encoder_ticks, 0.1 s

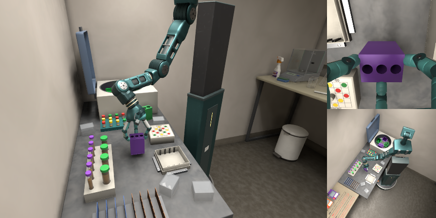R joints -93 32 54 37 -102 69, -10 436 119, 0 0 -100, 89 45 0, 60, tips 0 -46 152, 40 23 152, -19 11 152. Torso joints 820. Base. Camera -615 887 610, 62 -66 -42, -72 -70 3
987,2410,2666,2470,891,2834,60,0,-46,152,40,23,152,-19,11,152,820,0,0,2048

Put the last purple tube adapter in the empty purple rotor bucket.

1012,2365,2837,2498,811,2941,45,0,-33,150,23,13,149,-5,3,145,820,0,0,2048
